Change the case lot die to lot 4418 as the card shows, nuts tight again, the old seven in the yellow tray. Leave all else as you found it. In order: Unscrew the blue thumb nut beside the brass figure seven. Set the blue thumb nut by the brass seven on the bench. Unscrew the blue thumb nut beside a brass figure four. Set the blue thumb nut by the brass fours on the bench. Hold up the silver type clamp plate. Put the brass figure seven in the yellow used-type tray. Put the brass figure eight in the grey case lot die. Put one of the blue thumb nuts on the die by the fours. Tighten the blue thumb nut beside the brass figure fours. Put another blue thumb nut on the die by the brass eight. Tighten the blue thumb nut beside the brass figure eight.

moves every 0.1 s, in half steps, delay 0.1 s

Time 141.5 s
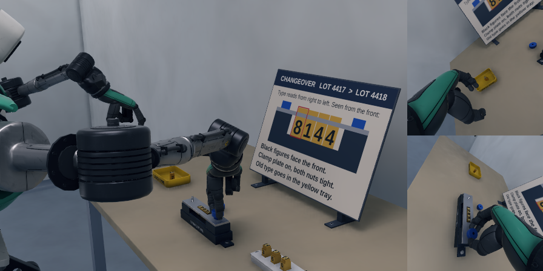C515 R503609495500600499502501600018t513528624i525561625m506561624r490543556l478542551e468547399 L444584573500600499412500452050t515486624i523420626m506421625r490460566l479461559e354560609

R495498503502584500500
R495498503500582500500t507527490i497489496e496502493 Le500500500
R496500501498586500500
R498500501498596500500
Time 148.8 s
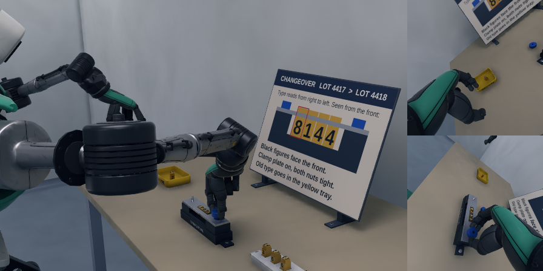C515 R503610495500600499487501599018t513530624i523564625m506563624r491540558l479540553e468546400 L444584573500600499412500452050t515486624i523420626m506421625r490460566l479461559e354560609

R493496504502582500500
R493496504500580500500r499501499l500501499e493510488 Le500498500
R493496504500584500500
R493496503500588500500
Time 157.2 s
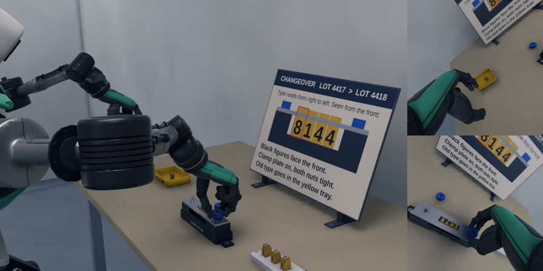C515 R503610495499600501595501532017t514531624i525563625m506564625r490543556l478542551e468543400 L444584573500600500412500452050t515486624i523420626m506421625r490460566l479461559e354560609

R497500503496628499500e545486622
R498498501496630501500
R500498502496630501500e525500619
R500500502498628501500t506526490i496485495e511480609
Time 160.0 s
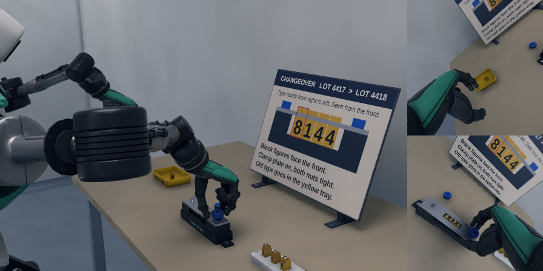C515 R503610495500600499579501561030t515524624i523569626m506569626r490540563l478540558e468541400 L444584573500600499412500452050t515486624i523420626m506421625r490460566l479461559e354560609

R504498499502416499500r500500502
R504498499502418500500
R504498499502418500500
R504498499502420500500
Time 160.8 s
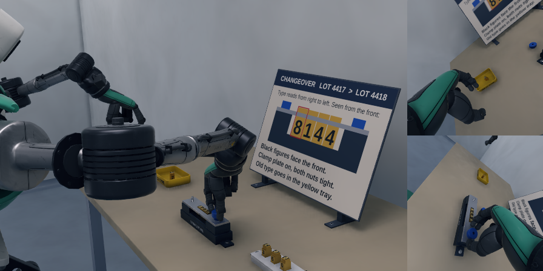C515 R503610495501600500468500595030t515524624i523569626m506569626r490540566l478540559e469547401 L444584573500600500412500452050t515486624i523420626m506421625r490460566l479461559e354560609

R500500502498374500500e542504609
R498502501498372500500
R500500500498370500500e527500621
R502500500496370499500
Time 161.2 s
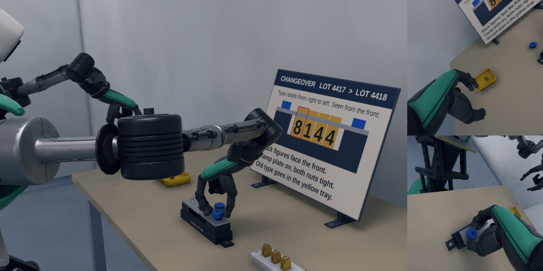C515 R503610495501600501407500537030t515524624i523569626m506569626r490540566l478540559e478548421 L444584574500600499412500452050t515486624i523420626m506421625r490460566l479461559e354560609

R500498500497370497500e507494602
R498500500497372497500
R500500498497380497500e498484563
R502500499494420499500
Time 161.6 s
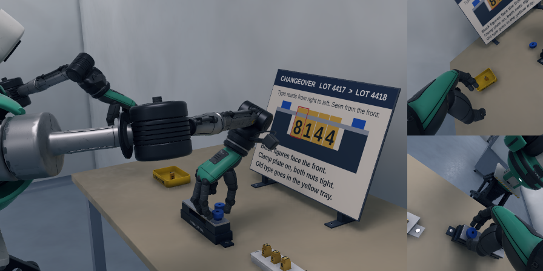C515 R503610496500600502412501452030t515524624i523569626m506569626r490540566l478540559e480548440 L444584574500600499412500452050t515486624i523420626m506421625r490460566l479461559e354560609

R502498499
R500500498497494497500
hold
hold
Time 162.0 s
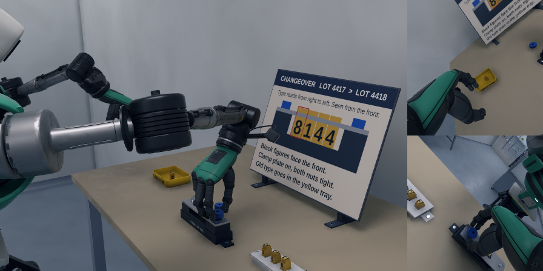C515 R503610495500600500427500432030t515524624i523569626m506569626r490540566l478540559e479546445 L444584574500600499412500452050t515486624i523420626m506421625r490460566l479461559e354560609

R500498500500500500500
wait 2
R500500500500502500500t500505500i500493500m500494500
R500500500500504500500
R498500500500506500500t500505500i500493500m500494500
R500500500500510500500t500502500i500499499m500499499
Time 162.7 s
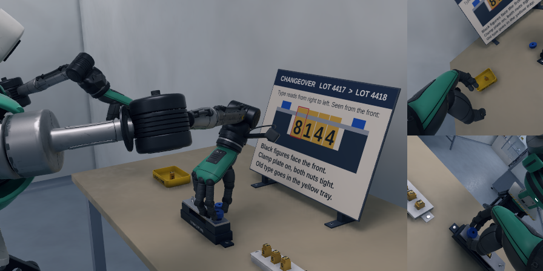C515 R503610495500600500426500432023t515527624i524565626m506565626r490540566l478540559e479546445 L444584574500600499412500452050t515486624i523420626m506421625r490460566l479461559e354560609

R500500500500520500500t500510497i499492497m500495497r500500499
R500500500500536500500t502521493i498488496m500490496r500500497l501500498
R500498500502570500500t503528489i498484494m500487494
R500498500502604500500i498484495m500488495r500500497l501501497e503508445
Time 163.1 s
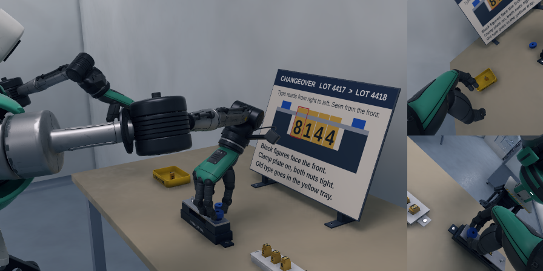C515 R503610495500600500418500443019t514529624i524564625m506563625r490540565l478540559e480547444 L444584574500600499412500452050t515486624i523420626m506421625r490460566l479461559e354560609

R500498498502624500500t504527490r500500497
R499496498502628500500m499488495l500500498e493498400
R499496498503630503500t506527490r500500497l500500498
R499496498503630503500e473492381
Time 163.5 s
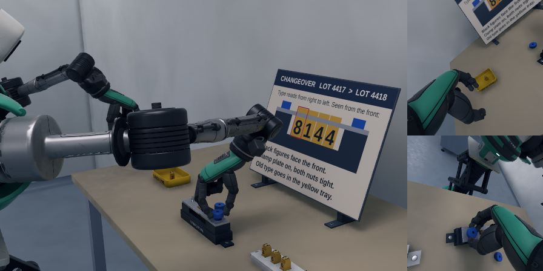C515 R503610495501600499402501517018t513530624i525563626m507562625r490540561l479540556e479548430 L444584574500600499412500452050t515486624i523420626m506421625r490460566l479461559e354560609

R498496500504630501500r500501497l500501498
R496496499502626500500
R496496499504616501500t507527489i496484494r500501498l500501498e456492407
R496496501504606501500
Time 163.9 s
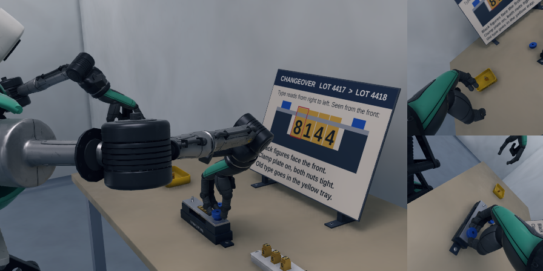C515 R503610495500600499452501588018t514529624i525563626m506562625r490541558l478541553e473547407 L444584573500600499412500452050t515486624i523420626m506421625r490460566l479461559e354560609

R496496501504598501500
R493496503502590500500m500489495r499501499l500500499
R493496503502584500500
R493498503500582500500e493500488 Le498500500
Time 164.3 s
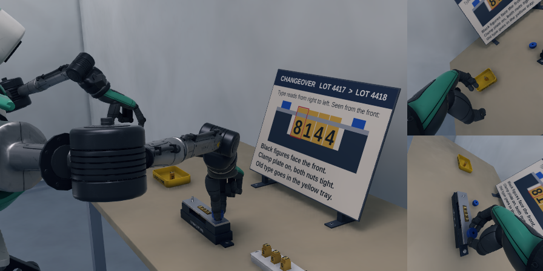C515 R503610495499600499519501598018t515529624i524563626m506562625r490542557l478542552e466545396 L444584573500600499412500452050t515486624i523420626m506421625r490460566l479461559e354560609

R493498503500586500500e500514500
R493498503500588500500
R493498503500596500500
R495498503498608500500
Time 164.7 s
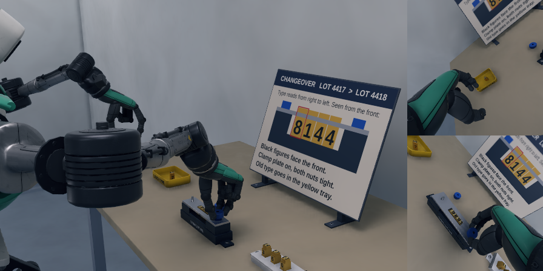C515 R503610495499600500571500570018t514530624i524563626m506563625r490542556l478542551e465547395 L444584573500600499412500452050t515486624i523420626m506421625r490460566l479461559e354561609

R495498503498620500500
R495498503498626500500e550480612
R497500503498628500500t508527490m499487495r500501499
R498498501498628501500e535494623
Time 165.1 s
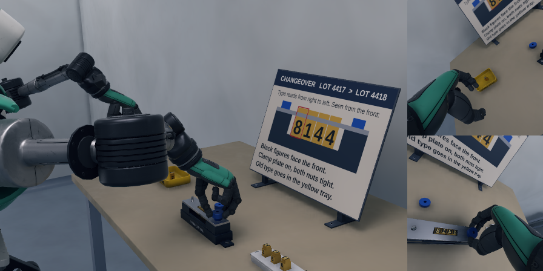C515 R503610495499600501600501498018t515530624i524563626m506563625r490542556l478542551e474544410 L444584573500600500412500452050t515486624i523420626m506421625r490460566l479461559e354561609

R498500501498630501500e524500615
R498500501498630501500e511474611
R498500501498628501500t504527490i497483494m501490496e496442606
R500498502498628501500e489446592
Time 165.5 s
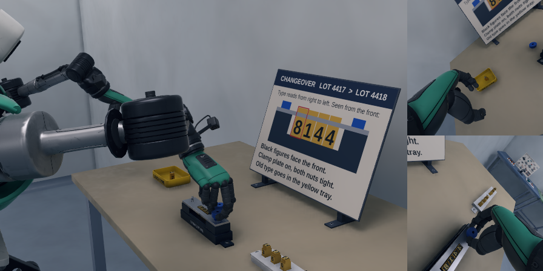C515 R503610495500600501561501421017t518530624i524564626m505561625r490543556l478542551e479542432 L444584574500600500412500452050t515486624i523420626m506421625r490460566l479461559e354561609

R501498502500608502500e488466567
R502498500500562502500
hold
hold
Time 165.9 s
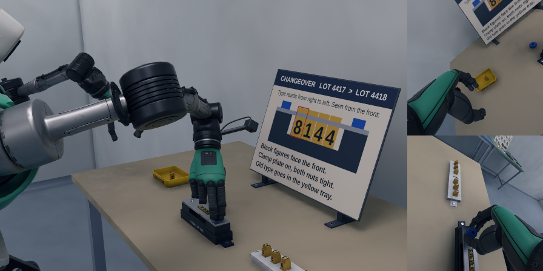C515 R503610495500600500496500400018t517530624i524563626m507562625r490543556l478542551e477534446 L444584574500600499412500452050t515486624i523420626m506421625r490460566l479461559e354560609

hold
R500498500500496500500t503523492i497486495m499491496
R500498500500490500500t501509498i499495499m500497499
R500500500500478500500t500499500i500501500m500501500
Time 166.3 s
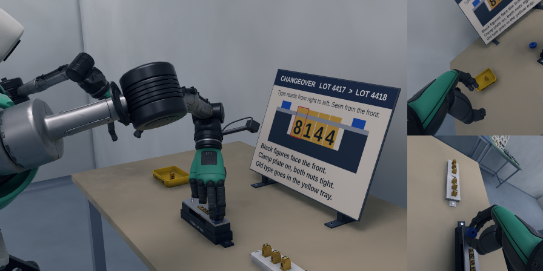C515 R503610495500600500496500400018t517529624i524563626m506562625r490543556l478542551e477535446 L444584574500600499412500452050t515486624i523420626m506421625r490460566l479461559e354560609

R500500500500462498500t500499500i500501500
R502500500500428498500t500499500i500501500m500502500e496480472
R502500500500394498500t500498500i500502500m500503500
R500500500498374500500t500495500i500505500m501506500r500500501l500500501e490468436
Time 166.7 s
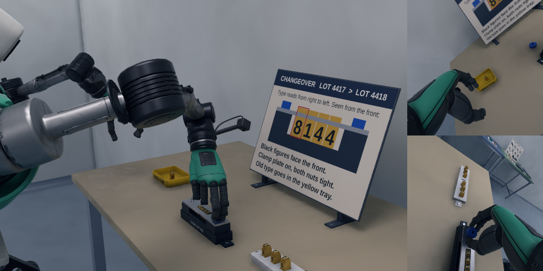C515 R503610495500600500523500403022t517527624i524566626m506563625r490543556l478542551e477532443 L444584574500600499412500452050t515486624i523420626m506421625r490460566l479461559e354561609

R498500500498372500500t499496500i499504499m500506500r500498504l501498503
R496498499500372500500t499499500m500504500r500497505l501498505e490508395
R496500499502372499500i499500500m500501500r500498506l500499503e487538372
R498500500502372499500t499501500l500500502
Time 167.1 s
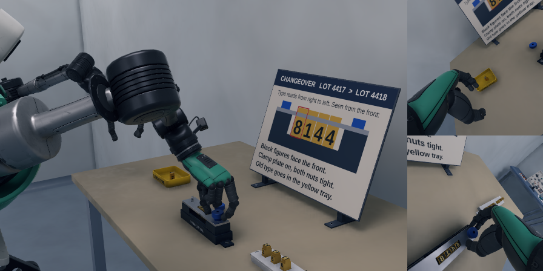C515 R503610495499600500590500456032t516523624i524570625m506570625r490541559l478540554e475529427 L444584574500600499412500452050t515486624i523420626m506421625r490460566l479461559e354561609

R498498500500374498500i500499500m500499500l500500502e467560369
R500498500500380498500r500500502
R500498498502388499500r500500502
R502498499502398499500r500500502l501500502
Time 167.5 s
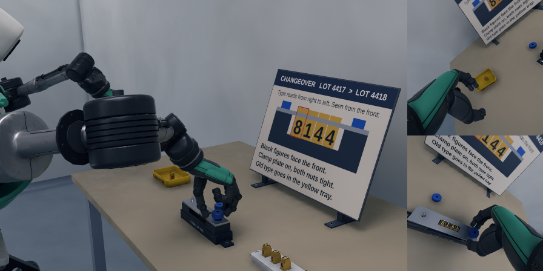C515 R502610495500600499592501540030t515524624i523569625m507570625r490540563l478540557e469540403 L444584573500600499412500452050t515486624i523420626m506421625r490460566l479461559e354560609

R502498499502410499500r500500502
R504500499502416500500
R504500499502418500500l500500501
R504500499502420500500
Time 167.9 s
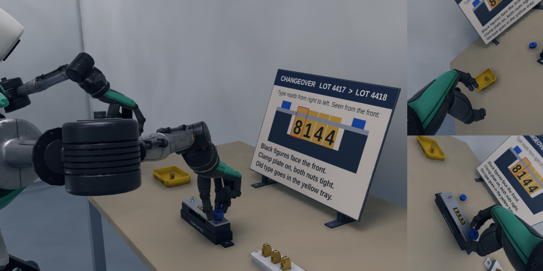C515 R502610495501600499547501588030t515524624i524569625m506569625r490540566l479540559e465543395 L444584574500600499412500452050t515486624i523420626m506421625r490460566l479461559e354560609

R504500499502420500500
R502500499500412502500
R502500500500400500500e536508558
R501500502500388500500
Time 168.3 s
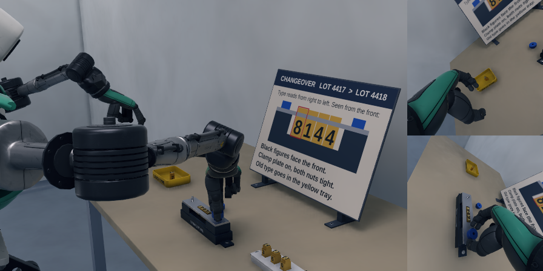C515 R503610495501600499492501600030t515524624i524569625m506569625r490540566l478539559e468546399 L444584573500600499412500452050t515486624i523420626m506421625r490460566l479461559e354560609

R501500502498378500500
R500500500498372500500e543508613
R500500500498370500500
R500500500498370500500e524502619
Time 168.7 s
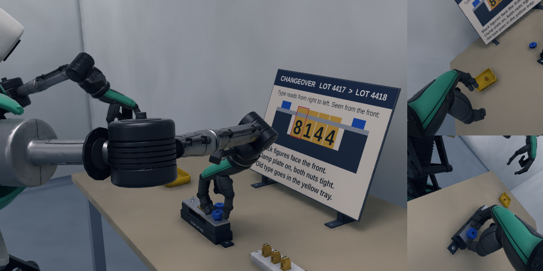C515 R503610495501600500422500562030t515524624i524569625m506569625r490540566l478539559e476548416 L444584574500600500412500452050t515486624i523420626m506421625r490460566l479461559e354560609

R498500500496370499500
R498500500497372497500e505490600
R498500500497372497500
R500498500497386497500
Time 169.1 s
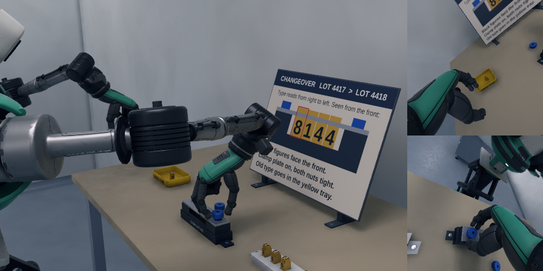C515 R503610495500600502402500478030t515524624i524569625m506569625r490540566l478539559e480548437 L444584574500600499412500452050t515486624i523420626m506421625r490460566l479461559e354561609

R500500500494430499500e496488534
R502500499496472499500
R502498499
R500498498499500498500
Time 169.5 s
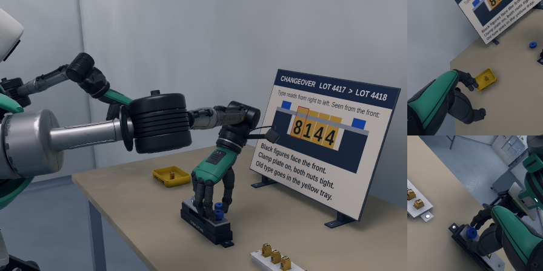C515 R503610495499600500427500432030t515524624i524569625m506569625r490540566l478539559e479546445 L444584574500600499412500452050t515486624i523420626m506421625r490460566l479461559e354561609

hold
hold
R500500500500502500500t500501500i500499500m500499500
R500500500500504500500t500505500i500495500m500495500
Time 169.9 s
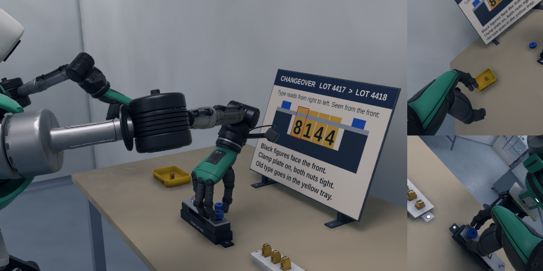C515 R503610495500600500427500432030t515524624i524569625m506569625r490540566l478539559e479546445 L444584574500600499412500452050t515486624i523420626m506421625r490460566l479461559e354561609

R500500500500506500500m500495500
R500500500500510500500t500505500i500495500m500495500
R500500500500520500500t499500500i500499500m500494500
R500500500500534500500t500501500i500499500m500499500
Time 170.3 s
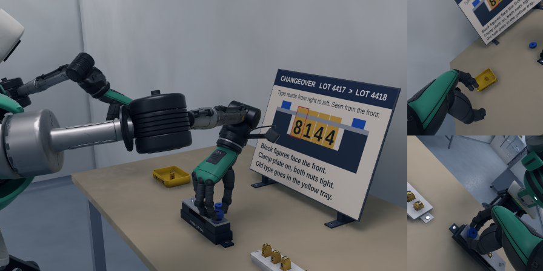C515 R503610495500600500424500435022t515528625i524565626m506565626r490540566l478539559e479546445 L444584574500600499412500452050t515486624i523420626m506421625r490460566l479461559e354561609

R500500500502566500500t501512496i499494498m500495497r500500499l501500499
R500500500502598500500t503522493i498489497m499491495r500500497l501500497e502510447
R500498500501616502500t503526491i498487496m499488495
R498498500501620502500t504527490i498486495m499488495r500500497e494500410
